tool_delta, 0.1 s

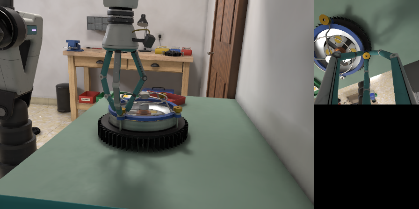R -84 192 610, 0 100 0, -89 0 -46, 22, tips 0 -18 199, 15 8 199, -15 8 199. Base. Camera 294, 1 28 96, 100 -4 0

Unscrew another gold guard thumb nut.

R500500500500500501503t500499500i501501500m499501500
